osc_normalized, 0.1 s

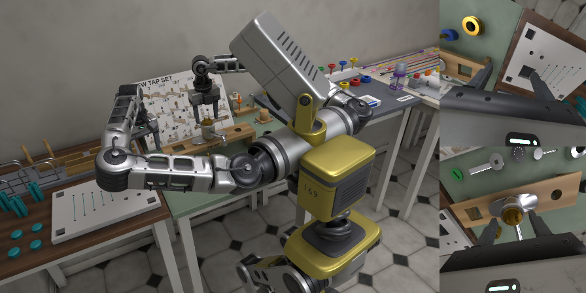R 476 65 964, 1 0 -100, -18 -98 0, 65. L 413 345 966, 2 0 -100, 1 100 0, 80. Base. Camera -442 565 1535, 71 -42 -56, -56 -83 -8

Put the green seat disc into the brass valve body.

[-0.012, -0.050, 0.079, 0.000, 0.000, 0.000, -0.19, 0.132, -0.079, -0.047, 0.001, -0.012, 0.000, -0.22, 0.000, 0.000, 0.000]
